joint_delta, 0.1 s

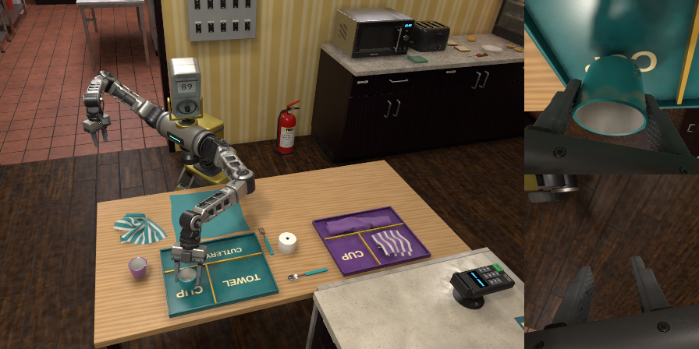R joints 147 55 -120 115 -55 96 -47, 345 -241 183, 0 0 -100, 99 16 0, 40. L joints 111 66 -112 66 85 -70 34, 540 565 65, 35 23 -91, -56 83 0, 63. Torso joints 289. Base. Camera 1103 1322 1178, -63 -51 -58, -65 76 4

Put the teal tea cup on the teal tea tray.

L489503500504498512504496 B500500500
